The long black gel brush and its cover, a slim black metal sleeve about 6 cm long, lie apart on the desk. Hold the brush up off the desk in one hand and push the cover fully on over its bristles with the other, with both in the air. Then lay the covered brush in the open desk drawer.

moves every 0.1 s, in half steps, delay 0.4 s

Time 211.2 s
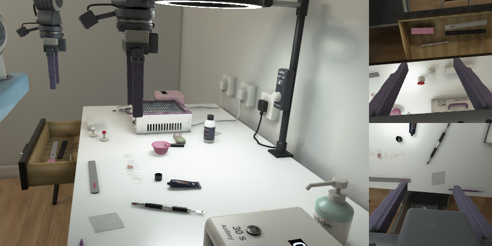C518 R479540398500600500527500404080e437433357 L400552498500600500473500596080e393431452

hold
R500504500 L500504500
R500514500e500516500 L500514500e500516500
R500532500e500532500 L500532500e500532500
R500550500e500548500 L500550500e500548500
R500566500e505558504 L500564500e501558508
R500568500e505560504 L500568500e501560508
R500566500e503560502 L500566500e501560506
R500560500e500558500 L500560500e500560500
R498558499e500558500 L500558500e500560500
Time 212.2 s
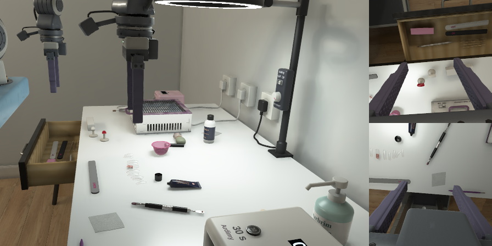C518 R479544398500600500527500404080e437436358 L400556498500600500473500596080e393435453

R500556500e498558499 L500556500e500558497
R500558500e500558500 L500558500e500558500
R500558500e500558500 L500558500e500558500
R500556500e500558500 L500558500e500558500
R500550500e495556496 L500550500e499556492
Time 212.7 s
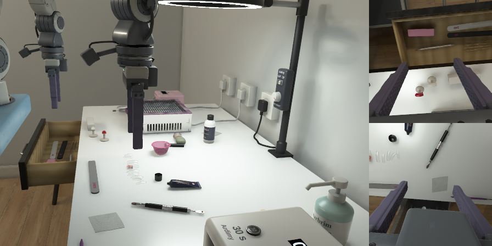C518 R479557398500600500527500404080e438448358 L400568498500600500473500596080e393446454

R500536500e494546495 L500536500e497546488
hold
hold
hold
hold
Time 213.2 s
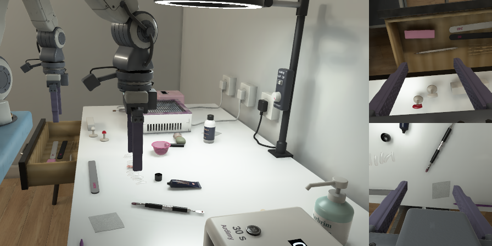C518 R479568398500600500527500404080e438459358 L400580498500600500473500596080e393458454

R504504498500502500500 L521498496498486499500
R510508497499504502496 L545496494500470497496
R517512498500508503500 L576490492498448496500
R523514500500510503492 L596486492499430494494
R524516501500512503500 L606482495498418493500
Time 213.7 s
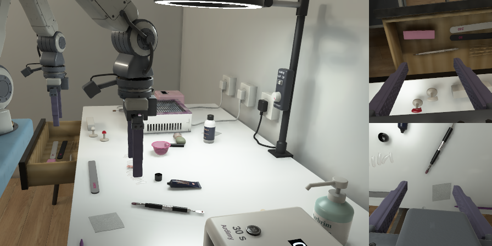C518 R479570398500600500527500404080e437463357 L400582498500600500473500596080e393461452

R524516501500512503494 L608482496498410493494
R523516500500512503500 L607482498495406494500
R521516498500512503493 L604484498495406494493
R521516498500514503500 L600486500495404494500
R518516499499514504494 L596488499493404492494
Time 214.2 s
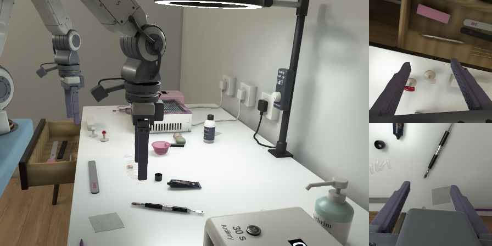C518 R483572398499600500522501402064e440464359 L415579497503600500439502579064e397461451

R520516500499514504500 L594490501493404492500
R517516500499514504494 L593490500492406491494
R518516499500514503500 L593492500492406491500
R517514500500512503494 L591494498490406493494
R520514500500512503500 L592496497490404493500
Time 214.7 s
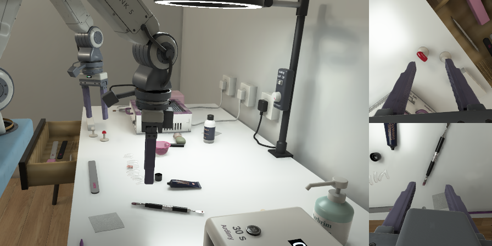C518 R487576398496600500513501401051e444466361 L435577497507600500404506528051e404462451

R520514500500512503496 L594498495488404493496
R520514500500514503500 L593500492488406493500
R520514500499514504497 L594504491486406492500
R520514500499514504500 L597508488486406492500
R521516498499514504500 L599512484486406492497
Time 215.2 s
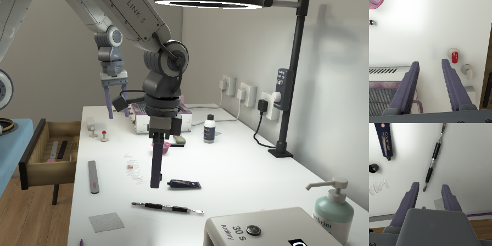C518 R490578398494600501504501400035e449469362 L453575497511599500407511466035e410464453

R521518498500512503500 L603518480485406494500
R521520498499512502500 L605524474483406492500
R517524500499512502500 L607534468483408492500
R513526500498512503500 L604542465483416492500
R510526500 L587548468488438496500
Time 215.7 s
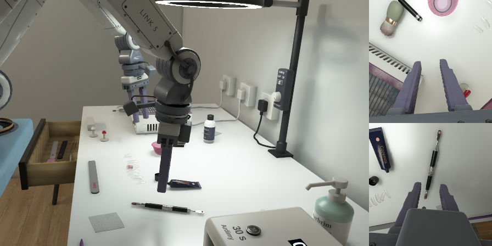C518 R494581398491600501495501400032e453472364 L471577495516599500445509417032e419468455

R506522499 L565546476492464497500
L538534486
hold
hold
hold
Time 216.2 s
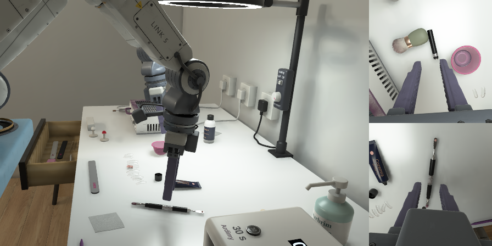C518 R497586398490599501488500401032e457475365 L491584490520598500496500400032e430475456

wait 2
R498512499500502500500 L501512496500494500500
R498524499500504500493 L503522492500488500494
R496534499 L504532491500486500500
R496536499500502500493 L506536495500488500497
R497532500 L505534496500492500500
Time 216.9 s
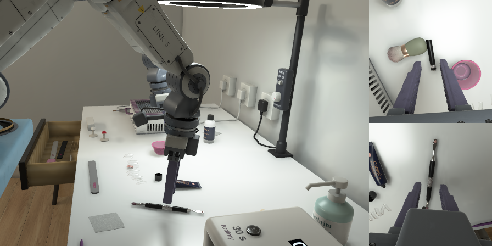C518 R498587398490599501488499401032e458476366 L494587488521598500500500400032e435478456

R497528500 L506530499
hold
R497510500 L503510500
hold
R500502500500500500492 L500502500500500500492
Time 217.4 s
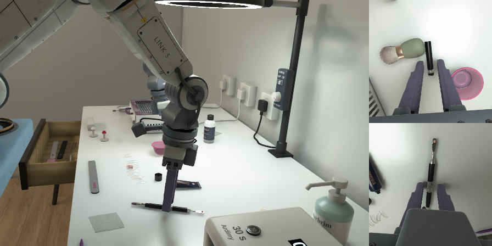C518 R497593398489599501486499401023e460478367 L495593487521598501508500400023e437480457

hold
hold
hold
hold
R498502499
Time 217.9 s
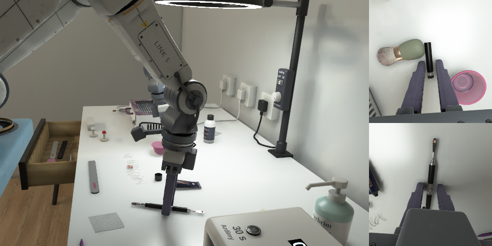C518 R497595398490599501486500401023e461479368 L495595487521598501508500400015e438481457

R498502499500500500485 L500502500500500500485
hold
hold
hold
hold
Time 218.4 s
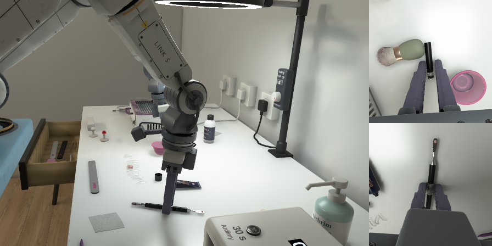C518 R497595398490599501486500401009e461479368 L495595487521598501508500400013e438481457

hold
R499488502 L504482501
R497472508500502500500 L508460503499502502500
R493450522502506497500 L518426513493512502500
R487436540503514492500 L519404524485524506500
R482434561504522488500 L498392526477538510500
R476438575506530485500 L468390516472548511500
R474444585510536480500 L429404492464554511500
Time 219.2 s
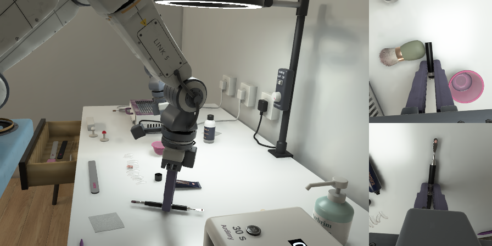C518 R497593398490599501486500401008e460479368 L496592487520598501508499400011e438481457

R473448590513540480500 L402424464461558508500
R473448590514542478500 L383446440458560506500
R471446588516542479500 L376464422455560504500
R471442586517540480500 L376480412454558501500
R471440586519538482500 L380490407454556498500
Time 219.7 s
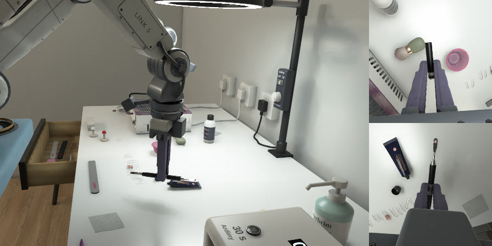C518 R493581411500600506469506405008e451473368 L492572490512597481482483403011e434479460

R470442583518534483500 L390500403458548496500
R471446578515530486500 L402506404464540495500
R474458565512522491500 L432508414475528496500
R480468550 L457508430
R486482532 L479504454493508500500
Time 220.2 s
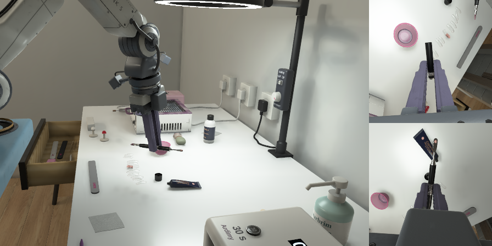C518 R487570427516598514447521418008e441468369 L469567475498588452448458426011e426474461

hold
hold
hold
hold
hold
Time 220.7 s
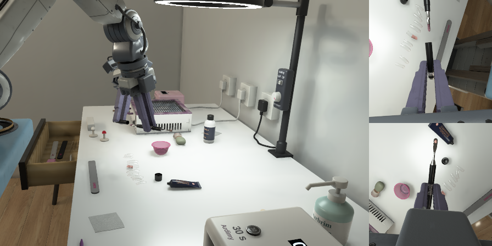C518 R483563438523596518439528426008e435467371 L458568460492580441437450441011e422471458

L505500496
L510500490
L515498486
L518496483
L519496482
L520496480
L520496480
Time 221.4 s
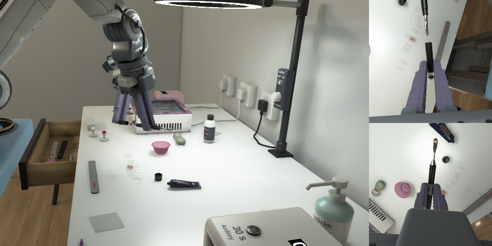C518 R482563439522596518439528426008e435468371 L458568459491580441437450441011e423471457

L522494481
L525492486501504498500
L527492490503506500500
L524494491
L520494490502504501500
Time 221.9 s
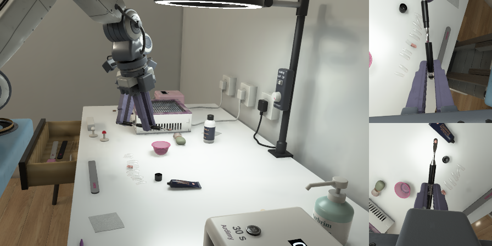C518 R482563439522596518439528426008e435468371 L462567456491580441437450441011e424471456

L510498490500504500500
L503500490
L498506489500502500500
L496508489
L493502492
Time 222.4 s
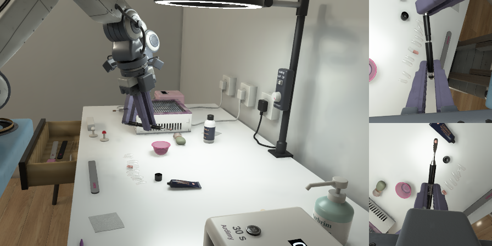C518 R483563439523596519439529427008e435468371 L466566453489581442435450443011e426472454

L492494494
R500496503 L494496495
L498502496
L501504498498500499500
L504500501497498500500
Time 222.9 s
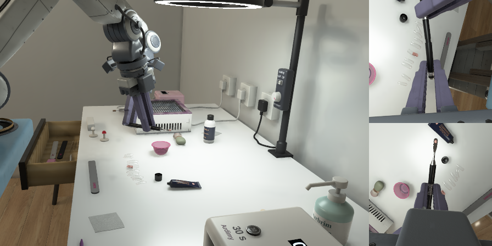C518 R482564438522596518439528426008e435468372 L466567452489581442434450443011e427471453

L504498501497494500500
L504496498497492500500
L501498498
hold
hold
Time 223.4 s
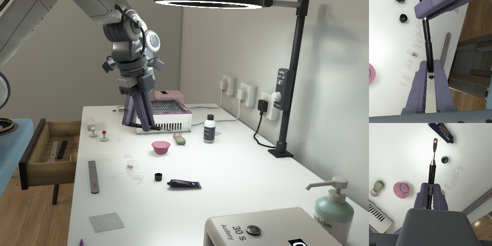C518 R482563438522596518439528426008e435468371 L466567452489581442434451443011e426471453

hold
L504498495
L509498492
L512498487
L515496486
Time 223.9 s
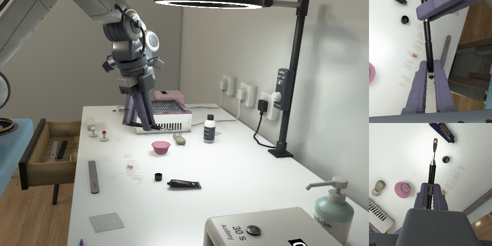C518 R482563439522596518439528426008e435468371 L467566452491580441436450441011e426471453

R498500503500500500500 L518496483
L518496483
L518496483
hold
hold
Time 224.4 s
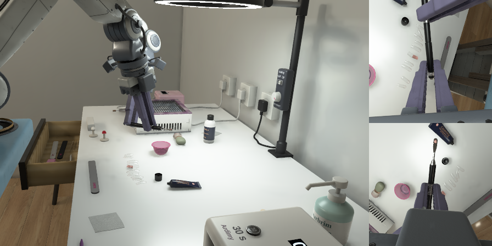C518 R483563438523596518439528426008e435468371 L468566451490580441437450441011e427471453

L511496488
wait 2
L502498497
L494500505
L487502510
L486502512
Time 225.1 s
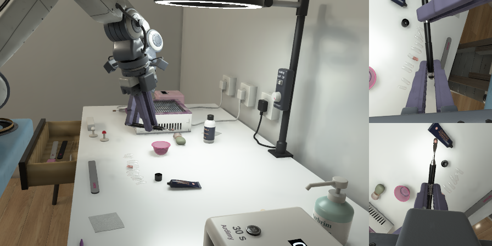C518 R484563437524596516439528426008e435468371 L469566450490581442437450441011e427471452

hold
L492500507
hold
hold
hold
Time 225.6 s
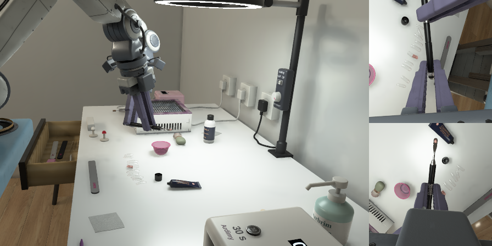C518 R482563439523596517439528426008e435468372 L467566451491580441437450441011e426471453

R502500497500500500517 L497500500
R502496497500500500529 L498500499
R496482495
R492466494500500500510 L500502500
R487444490 L489512514501502498500
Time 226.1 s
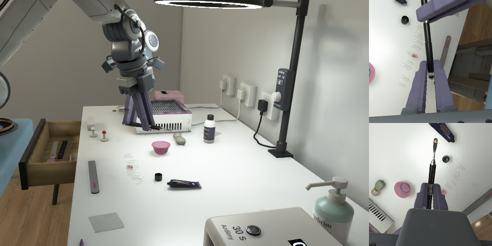C518 R482563439523596518439528426014e435468372 L467566451492580441437450441011e426471453

R484430488 L476524532504504495500
R482430487 L452536554507508490500
R486442489 L429544572510510487500
R489464492 L407546580512514484500
R495480496500500500503 L394544585513516482500
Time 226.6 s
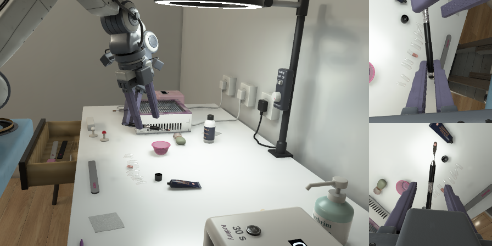C518 R481558438523596518439528426047e434466370 L466567452491580441436450441011e426471453

L385538584516520482500
L381534586517520480500
L379530584519522482500
L378528586519522482500
L381528588519524482500
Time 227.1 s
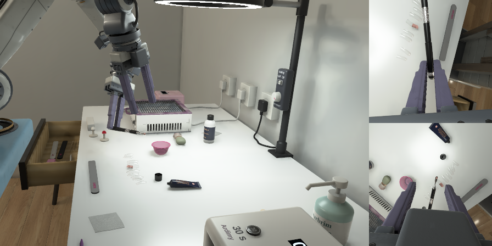C518 R479549436523596518439528426050e430463365 L451575466495584447428460444011e420471459

L384528591519524482500
L388530593520524483500
L391532598520524483500
L398536603522524484500
L404542608521524486500
